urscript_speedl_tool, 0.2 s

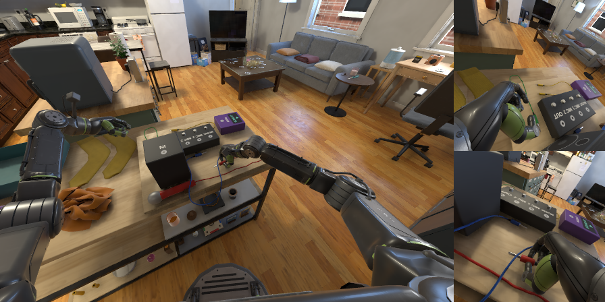R -17 546 450, -29 95 -9, -45 -5 89, 1, tips 18 33 107, 18 56 109, 7 43 64, -10 41 57, -21 40 52. L -409 403 508, 78 61 12, 30 -21 -93, 16, tips 17 -25 106, 17 -68 107, 6 -43 74, -10 -40 66, -22 -39 59. Base. Camera 577, 0 72 70, 100 0 0

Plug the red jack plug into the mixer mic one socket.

speedl(in_tool([0.018, -0.030, -0.057, -0.27, -0.60, -0.29]), a=5) # right
rq_move(255) # right
set_thumb([0.000, 0.000, 0.000]) # right
set_index([-0.001, -0.009, -0.005]) # right
set_middle([0.000, 0.005, -0.002]) # right
set_ring([-0.004, 0.005, -0.007]) # right
set_little([0.000, 0.000, 0.000]) # right
speedl(in_tool([0.000, 0.000, 0.000, 0.00, 0.00, 0.00]), a=5) # left
rq_move(213) # left
set_thumb([0.000, 0.000, 0.000]) # left
set_index([0.000, 0.000, 0.000]) # left
set_middle([0.000, 0.000, 0.000]) # left
set_ring([0.000, 0.000, 0.000]) # left
set_little([0.000, 0.000, 0.000]) # left
set_base([0.000, 0.000, 0.00])
